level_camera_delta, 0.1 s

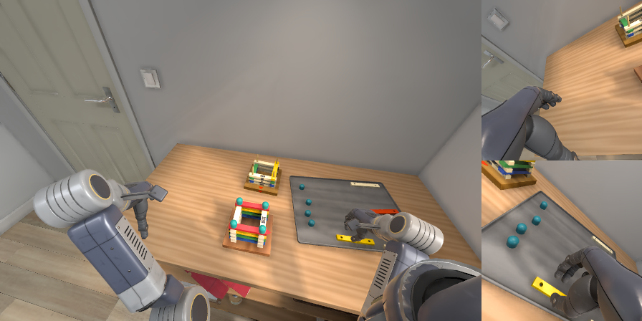R 373 579 322, 0 100 0, 14 0 99, 23, tips 15 28 124, 24 66 126, 6 66 125, -10 40 66, -21 39 60. L -243 423 290, 0 100 0, 13 0 -99, 96, tips 15 12 123, 21 -106 124, 4 -106 125, -13 -107 122, -28 -104 102. Base. Camera 627, 0 64 77, 100 0 0

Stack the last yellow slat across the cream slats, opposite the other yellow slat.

R502502498500501500499t500500500i500500500m500500500r500500500l500500500 L500500500 B500500500
